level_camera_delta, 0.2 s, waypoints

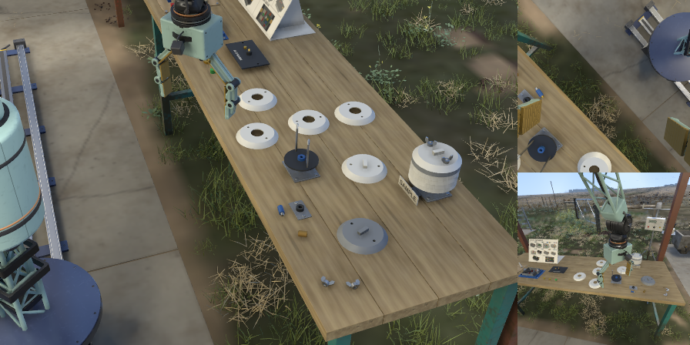R -147 902 1364, 0 100 3, -87 -1 50, 176. Base. Camera 1201, 0 63 77, 100 -1 0

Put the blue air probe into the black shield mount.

R522524492511492498460 B500500500
